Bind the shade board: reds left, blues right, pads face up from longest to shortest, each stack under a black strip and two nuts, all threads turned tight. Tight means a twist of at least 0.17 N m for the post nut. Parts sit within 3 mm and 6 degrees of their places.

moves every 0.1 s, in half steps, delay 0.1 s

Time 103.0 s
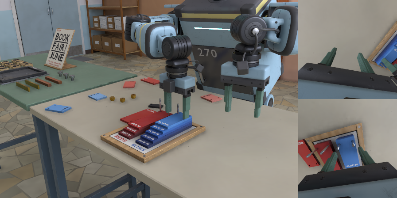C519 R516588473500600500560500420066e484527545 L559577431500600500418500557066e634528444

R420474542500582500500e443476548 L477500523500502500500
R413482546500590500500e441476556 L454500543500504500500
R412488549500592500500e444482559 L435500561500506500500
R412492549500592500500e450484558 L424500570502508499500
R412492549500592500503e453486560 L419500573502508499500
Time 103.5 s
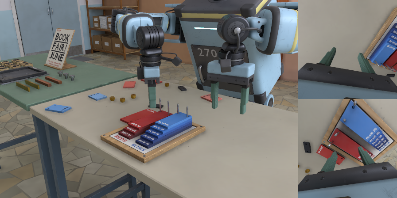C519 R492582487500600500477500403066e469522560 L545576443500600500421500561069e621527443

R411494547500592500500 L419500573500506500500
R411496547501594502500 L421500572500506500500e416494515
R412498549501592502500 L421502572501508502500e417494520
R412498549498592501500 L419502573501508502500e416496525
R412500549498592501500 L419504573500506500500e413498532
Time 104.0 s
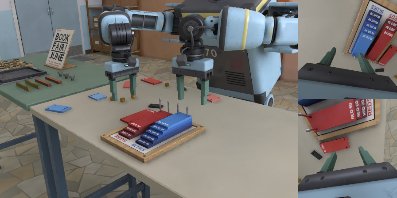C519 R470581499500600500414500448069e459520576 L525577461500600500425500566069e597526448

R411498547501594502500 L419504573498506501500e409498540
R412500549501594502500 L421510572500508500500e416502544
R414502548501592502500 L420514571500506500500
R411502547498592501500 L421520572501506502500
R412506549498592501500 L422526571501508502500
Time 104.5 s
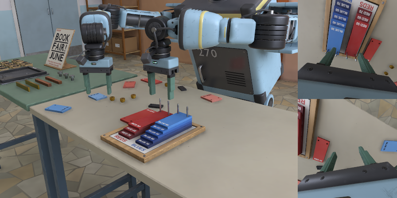C519 R446581512500600500406500534069e454520589 L502579481501600500429501570069e573527462

R412508549501592502500 L423532568498506501500
R414510548501592502500 L426540566498506501500e431516573
R414512548499592503500 L437558557501506502500
R414514548499592503500e495506511 L449570546501504502500
R413522546501592502500e499510503 L468564528
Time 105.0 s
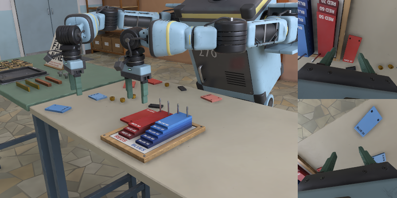C519 R421584525500600500467500594069e451522596 L483592499501600500433500574069e555535480

R413530546501590502500e501520497 L485548510
R425542543501580502500e500530493 L496530501
R438546534499566503500e500530486 L500514500
R461546521499542503500
R483540511501520502500 L502502499
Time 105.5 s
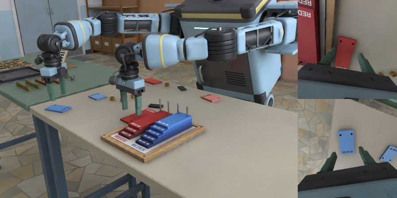C519 R401594536500600500540500592069e451529593 L480601502500600500433500575069e554539483

R494526502500506500500
R497512499
hold
R500500500
hold
hold
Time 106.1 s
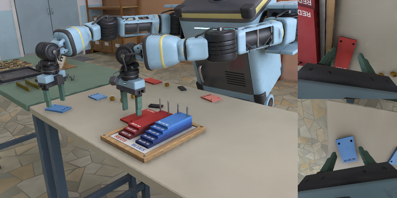C519 R399599537500600500544500590069e452532592 L480601501500600500433500575069e554539483

L502502496500500500493
L504506495
L506514494
L504520495
L503520498
L502518499
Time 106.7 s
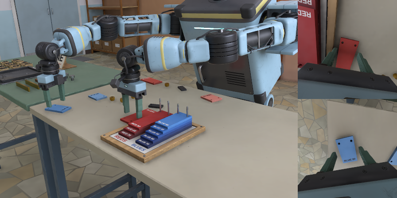C519 R399599537500600500544500590069e452532592 L481604500500600500433500575062e555541482

L500512500
L498506501500500500478
hold
hold
hold
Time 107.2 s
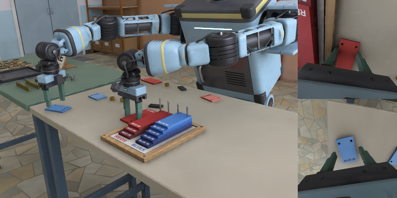C519 R399599537500600500544500590069e452532592 L481607500500600500433500575055e555542482

L500498500
L502484499
L502464499500494500500
L506440494500476500500
L511426491500454500500e509456482
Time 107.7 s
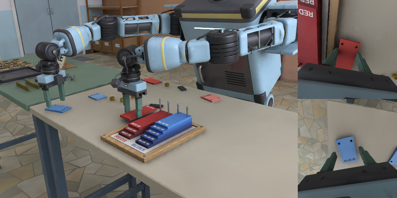C519 R399599537500600500544500590069e452532592 L482597499500600500424500565055e555538481

L516432487500432500500e510458479
L518450483501416497500e517470479
L521468481501410497500e519482478
L518474481500408500500e519484478
L519482482502408499500e519490478
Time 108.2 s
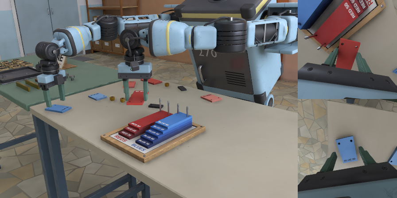C519 R399599537500600500544500590069e452532592 L487586495500600500400500490055e560530474

L519486482502408499500e517492479
L521492481500410500500e517494479
L519492482500408500500e518494481
L518494481502408499500e521494481
L518498481502408499500e517498482
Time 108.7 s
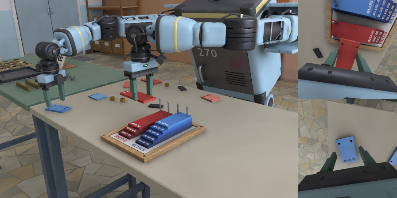C519 R399599537500600500544500590069e452531592 L492583489500600500443500417055e565528469

L519500482502408499500e517500482
L519500482502410499500e519498482
L519498482500410500500e518496483
L521500481499408498500e518498483
L519500482502410499500e516496484
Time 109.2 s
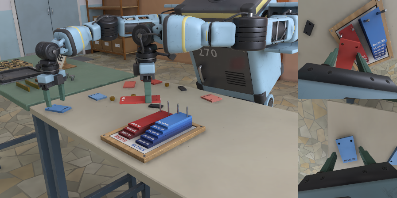C519 R400600537500600500544500590069e452532592 L497584485500600500518500402055e570528464

L517498482500416500500e519494485
L514500486500434500500e514498488
L511502491500454500500e513498491
L505500497500474500500
L502500499500488500500
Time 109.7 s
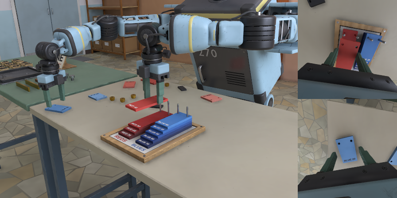C519 R399599537500600500544500590069e452531592 L500583482500600500567500425055e574527461

hold
hold
L500500500500500500500
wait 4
L510498508
L517498515
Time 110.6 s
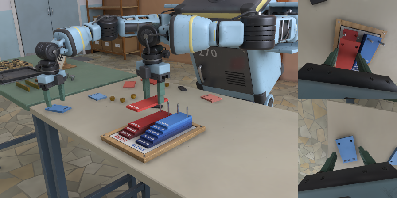C519 R399599537500600500544500590069e452531592 L501583483500600500568500427055e574527461

L517500515
L516502513
L511502509
R500502500 L505502504
R500510500 L501504502
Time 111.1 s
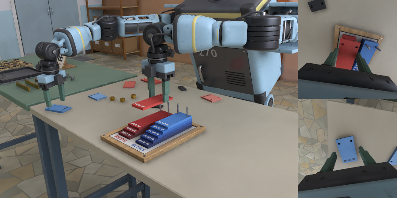C519 R399599537500600500544500590069e452532592 L505584485500600500568500427055e576527459

R499518498 L500506500
R499522498 L500510500
R499522498 L500514500
R500514500 L498524501
R500508500500500500471 L498536501
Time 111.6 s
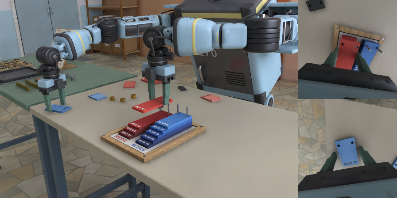C519 R399604537500600500544500590069e452534590 L504587486500600500568500427055e576529459

R500504500 L500544500
L500544500
L500532500
L500518500
hold
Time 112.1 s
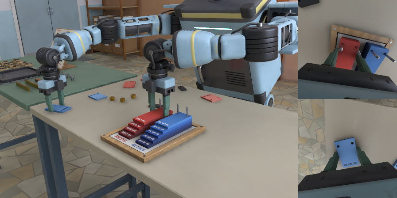C519 R399605537500600500544500590055e452535590 L504597486500600500568500427055e576535459

L500502500
hold
hold
L500502500500500500511
hold
hold
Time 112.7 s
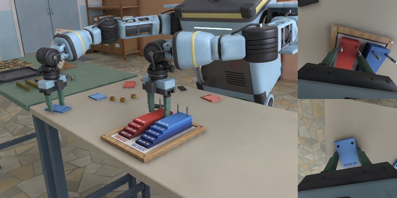C519 R399605537500600500544500590055e452535590 L504598486500600500568500427066e576535459

hold
R500490500 L500490500
R502474499500498500500 L500476500e502480499
R513454491500484500500 L503452498500504500500
R534436479500462500500 L511426495500510500500
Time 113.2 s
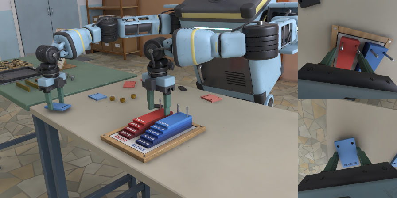C519 R400599536500600500540500592055e452531591 L505592485500600500567500426066e576531459

R557436467500438500500 L529420490500526500500
R575446454501420497500 L551434483500552500500
R585462448501410497500 L570456475500572500500e563476465
R588472444501404497500 L579478471500584500500e574488463
R587478447501404497500 L584492470499588498500e578500465
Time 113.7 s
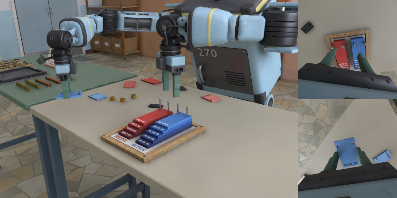C519 R423586522500600500457500590055e452523593 L522576480499600500513500401066e590524451

R587482447499406498500 L584498470499588498500e578506469
R588486448499406498500 L584502470499588498500e585506472
R586490449501406497500 L584502470500588500500
R589492446501404497500 L584500470500590500500
R587494447500406500500e516494456 L584500470499588498500
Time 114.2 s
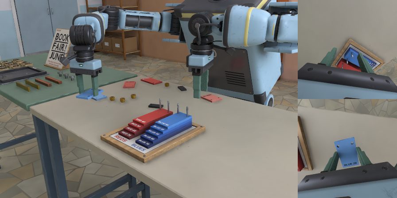C519 R445583509500600500405500530055e455521585 L543577472499600500441499420066e614526444

R585494448499406498500e519490453 L584500470499588498500
R586496449501406497500 L582500472499588498500
R588498448501406497500 L582500472500590500500e593506505
R588500448500406500500 L584500470500590500500e593502513
R587498447500404500500 L579500471499584498500
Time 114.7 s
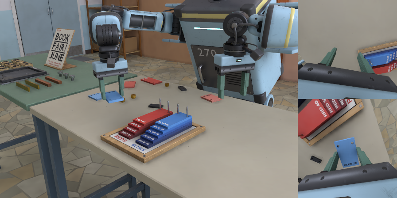C519 R469582495500600500418500443055e461520571 L566576465499600500400499491066e640528445

R587498447499406498500 L570500475499576498500
R586500449501406497500 L554500481500560500500
R586500449500406500500 L534500487500540500500
R585500448500406500500 L519500492500520500500
R585500448500404500500 L508500497500508500500
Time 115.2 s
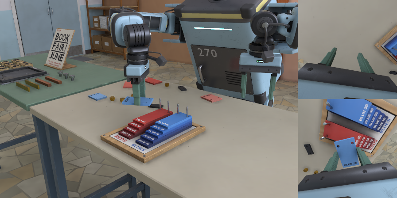C519 R496582479500600500503500400055e473523555 L579576460500600500408500539066e654530449

R585500451499406498500 L500500500
R580500454500414500500
R567500460500428500500
R548500471500448500500
R528500484500468500500
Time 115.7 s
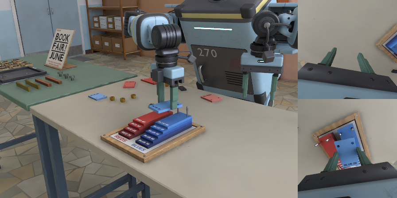C519 R514582469500600500564500423055e488525542 L579576460500600500408500539066e654530449

R513500491500484500500
R505500497500494500500
hold
hold
R498500501500500500500
hold
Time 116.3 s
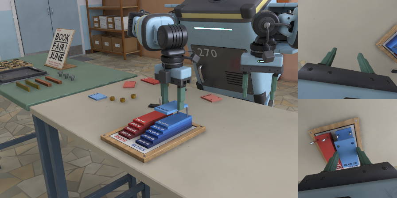C519 R515582468500600500568500427055e490525541 L579576460500600500408500539066e654530449

hold
hold
hold
R508500509
R516500516
R518500517
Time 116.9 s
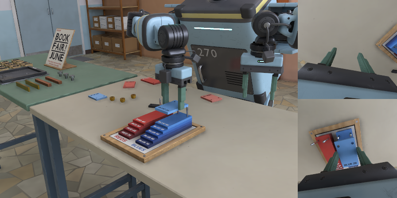C519 R516582470500600500568500427055e489525542 L579576460500600500408500539066e654530449

R514500514
R510502508
R504504502
R501506502
R501506502
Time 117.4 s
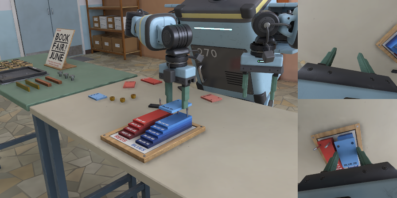C519 R519582472500600500568500427055e488525542 L579576460500600500408500539066e654530449

R500506500
R500510500
R500518500
R500526500
R500530500
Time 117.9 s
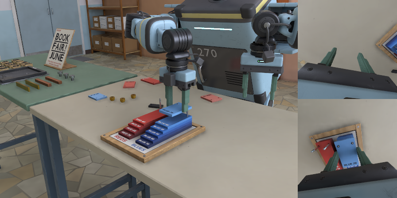C519 R519588472500600500568500427055e488528542 L579576460500600500408500539066e654530449

R500530500
R500522500
R500512500
hold
hold
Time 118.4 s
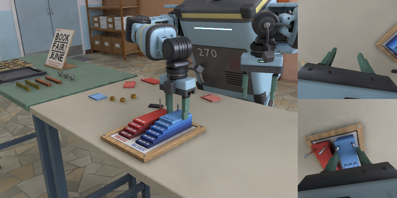C519 R519591472500600500568500427055e488530542 L579576460500600500408500539066e654530449

hold
R500504500500500500511
hold
hold
hold
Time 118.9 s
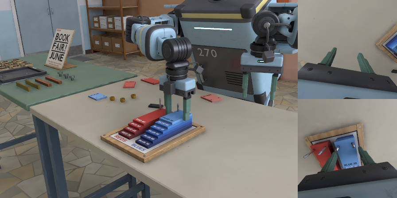C519 R519592472500600500568500427066e488530542 L579576460500600500408500539066e654530449

R501498502
R500486500
R500470500e499476503
R494462506500504500500
R486460514500508500500
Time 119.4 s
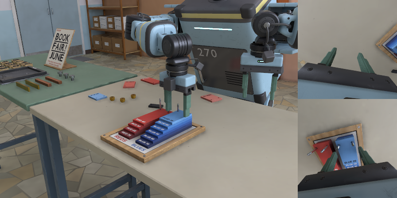C519 R518587473500600500567500426066e487526543 L579576460500600500408500539066e654530449

R467468537500518500500
R447478562500528500500
R435488575500534500500
R434494578500538500503
R432498579502538499500
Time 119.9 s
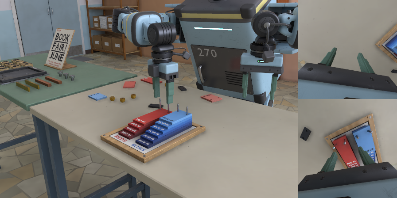C519 R504581489500600499545500411067e470522558 L579576460500600500408500539066e654530449

R432498579502538499500
R432500579500538500500e447488583
R434500581500538500500
R434500581502538499500
R432502579503538501500
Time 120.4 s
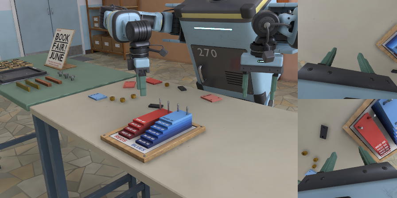C519 R486581511500600499511499401069e456520582 L579576460500600500408500539066e655530449

R431502580501538502500
R434502581500538500500
R434504581502536499500e483498593
R432506579503536501500
R432506579501538502500
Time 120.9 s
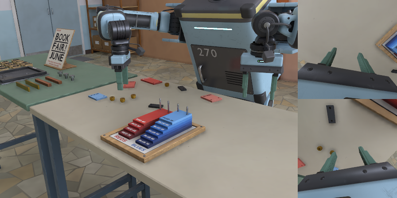C519 R467582533500600500475500403069e450521607 L579576460500600500408500539066e655530449

R434510581500538500500
R431512580500538500500
R432514579500538500500
R434520581501538502500
R434526581501536502500
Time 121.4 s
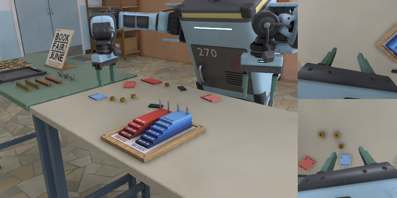C519 R449586555500600500442500419069e452526632 L579576460500600500408500539066e655530449

R437536576502534499500e516514559
R442546568500532500500e515514548
R460548548501522502500
R481542525501512502500
R493528507
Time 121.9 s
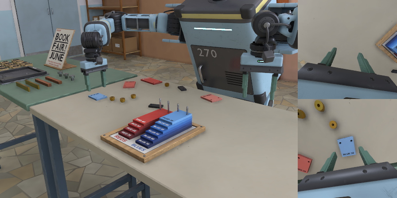C519 R436598570500600500423500436069e455530643 L579576460500600500408500539066e654530449

R498514501
R500506500
hold
hold
R502510499
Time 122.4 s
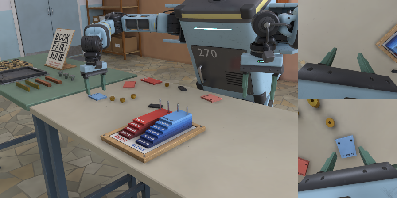C519 R436599570500600500424500436069e455531643 L579576460500600500408500539066e654530449

R503520501
R501524502
R501522502
R500516500
R500510500
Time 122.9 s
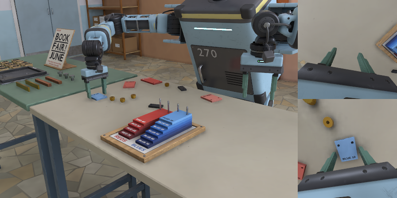C519 R436605570500600500424500436069e455532642 L579576460500600500408500539066e654530449

hold
hold
R500500500500498500471
hold
R500500500500500500500
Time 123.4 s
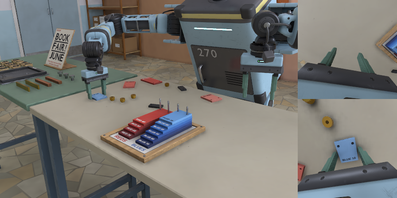C519 R436605570500600500424500435056e455533642 L579576460500600500408500539066e654530449

hold
R500496500
R499482498
R503464493500498500500
R518444476500490500500
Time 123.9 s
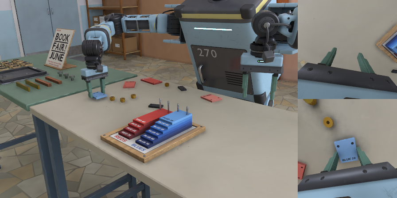C519 R436601569500600500424500435055e455532643 L579576460500600500408500539066e654530449

R535430455500480500500
R549438436500472500500e486470454
R557454423499466498500
R563466417502462499500
R563476417502462499500 L500502500
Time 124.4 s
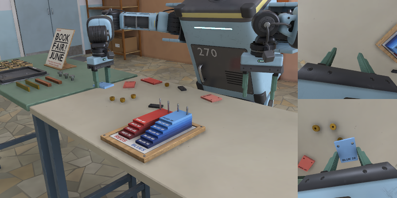C519 R450587552500600500445500416055e451525628 L579576460500600500408500539066e654530449

R564482416499462498500
R564486416499464498500e495482414
R563488417500464500500e501482408
R563490417500462500500e507484409
R563492417497462499500
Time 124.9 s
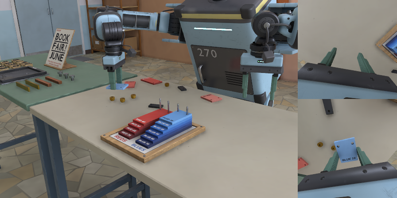C519 R469582527500600501482501402055e450521603 L579576460500600500408500539066e654530449

R564494416497462499500
R564498416500462500500
R564498419500464500500
R564498419499464498500
R563498417499462498500e542498412
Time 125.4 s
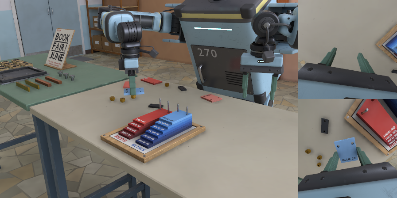C519 R485581506500600500514500401055e457521578 L579576460500600500408500539066e654530449

R563500417500462500500
R563500417498462501500
R564502419498462501500
R564500419498464501500
R562500420500464500500
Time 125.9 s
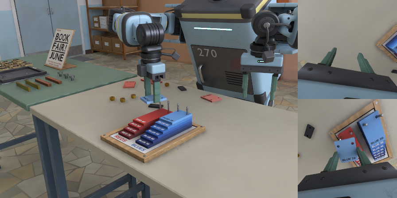C519 R503582484500600500548500413055e473523554 L579576460500600500408500539066e654530449

R559500422500464500500
R549500436497472499500
R535498455497480499500
R518498476500488500500
R507500488500494500500
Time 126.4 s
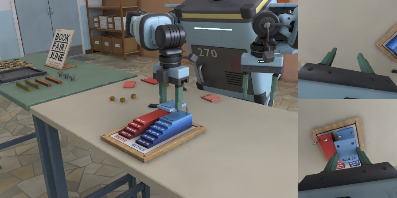C519 R514581468500600500568500427055e489525541 L579576460500600500408500539066e654530449

R502502496
hold
hold
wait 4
R508500509
R517500515
